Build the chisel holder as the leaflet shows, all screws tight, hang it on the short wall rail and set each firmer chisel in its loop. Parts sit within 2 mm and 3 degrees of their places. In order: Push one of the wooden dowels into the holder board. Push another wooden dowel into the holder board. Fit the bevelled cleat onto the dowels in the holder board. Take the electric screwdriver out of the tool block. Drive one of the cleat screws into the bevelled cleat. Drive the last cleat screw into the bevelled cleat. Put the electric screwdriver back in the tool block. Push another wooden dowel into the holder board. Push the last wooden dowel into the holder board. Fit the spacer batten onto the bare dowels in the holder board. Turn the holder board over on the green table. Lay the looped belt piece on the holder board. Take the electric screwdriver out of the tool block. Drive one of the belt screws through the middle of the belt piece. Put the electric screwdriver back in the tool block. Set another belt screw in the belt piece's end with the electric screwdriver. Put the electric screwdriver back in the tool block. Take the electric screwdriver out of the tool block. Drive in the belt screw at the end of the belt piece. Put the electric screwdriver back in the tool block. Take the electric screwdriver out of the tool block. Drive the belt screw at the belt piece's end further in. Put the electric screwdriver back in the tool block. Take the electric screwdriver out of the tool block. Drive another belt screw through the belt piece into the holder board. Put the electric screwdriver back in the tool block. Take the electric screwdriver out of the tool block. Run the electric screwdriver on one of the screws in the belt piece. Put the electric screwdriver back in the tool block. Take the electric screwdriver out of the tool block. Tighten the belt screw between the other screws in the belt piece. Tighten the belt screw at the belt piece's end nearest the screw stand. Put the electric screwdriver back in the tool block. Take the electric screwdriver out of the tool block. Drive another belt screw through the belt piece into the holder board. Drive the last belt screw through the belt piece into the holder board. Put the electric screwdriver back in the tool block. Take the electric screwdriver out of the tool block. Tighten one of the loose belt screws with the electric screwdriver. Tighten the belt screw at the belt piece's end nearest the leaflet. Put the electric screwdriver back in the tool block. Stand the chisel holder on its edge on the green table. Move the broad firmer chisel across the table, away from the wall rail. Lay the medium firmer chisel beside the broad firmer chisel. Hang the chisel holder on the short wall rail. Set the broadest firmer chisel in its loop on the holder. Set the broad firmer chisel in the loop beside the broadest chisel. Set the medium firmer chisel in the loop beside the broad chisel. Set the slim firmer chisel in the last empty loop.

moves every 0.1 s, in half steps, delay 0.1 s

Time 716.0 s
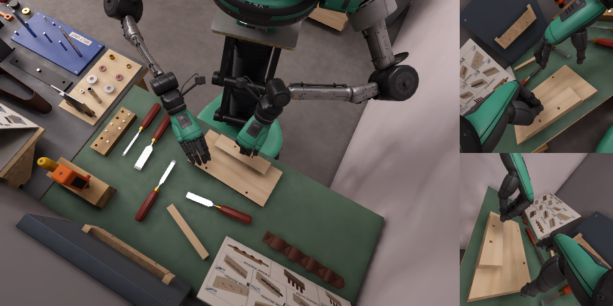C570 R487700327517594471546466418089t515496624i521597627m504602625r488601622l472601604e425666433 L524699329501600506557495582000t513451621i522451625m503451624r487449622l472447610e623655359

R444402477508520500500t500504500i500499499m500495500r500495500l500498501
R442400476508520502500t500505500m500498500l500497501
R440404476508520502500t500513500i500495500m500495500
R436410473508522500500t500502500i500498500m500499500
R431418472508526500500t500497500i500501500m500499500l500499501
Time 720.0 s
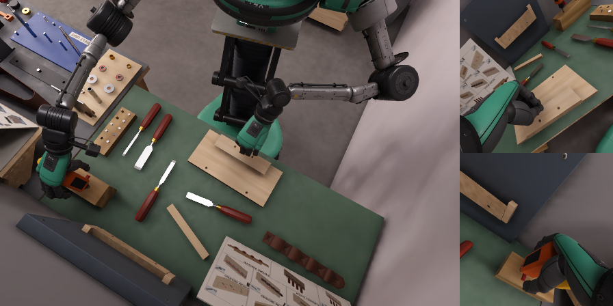C570 R404687294500600499451499413068t515502624i521586625m504586625r488586622l473583609e426652400 L524699329501600506557495582000t513451621i522451625m503451624r487449622l472447610e623655359

Ri500495500m500495500r500495500l500495500
Ri500495500m500495500r500495500l500495500
Ri500495500m500495500r500495500l500495500
Ri500495500m500495500r499495500l500495500
Ri500495500m500495500r499495500l500495500
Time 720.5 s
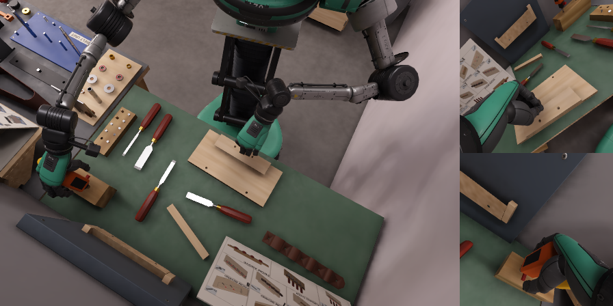C570 R404687294500600499451499413060t515502624i521577625m504578625r488578622l473575609e426652400 L524699329501600506557495582000t513451621i522451625m503451624r487449622l472447610e623655359

Ri500495500m500495500r500495500l500495500
Ri500495500m500495500r500495500l500495500
Rt500508500i500497499m500498499r500496500l500501500
Rt501526498i500489497m500495498r500497500
Rt503540494i500481495m500490497r501495499
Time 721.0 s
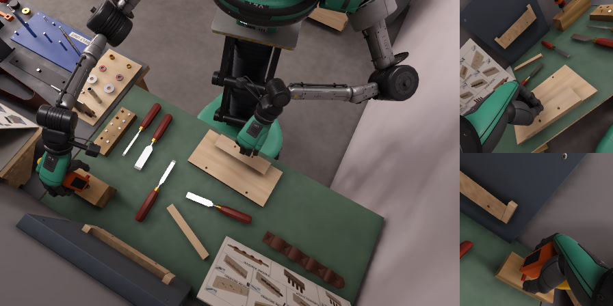C570 R404687294500600498451499413054t515504624i521572625m504573626r487570622l472568609e426652400 L524699329501600506557495582000t513451621i522451625m503451624r487449622l472447610e623655359

Rt503536492i499477493m500487496r501492498
Rt503534489i499472492m500482495r501492498l500499500
Rt503535488i499469490m500479494l500493500
Rr501492498l500491500
hold
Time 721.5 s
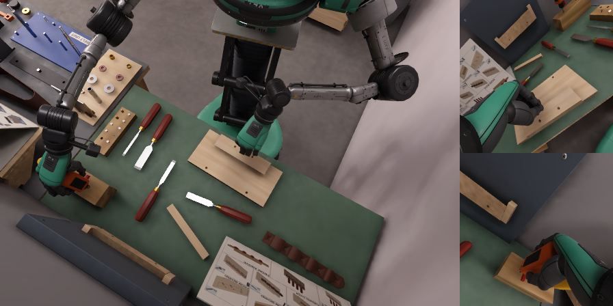C570 R404687294500600498451498413036t516520624i520570626m503571626r488568622l472568609e426652400 L524699329501600506557495582000t513451621i522451625m503451624r487449622l472447610e623655359

R501498502
R501476502
R503448503e490476491
R501424502t500537487m502482493r501493498
R503422503
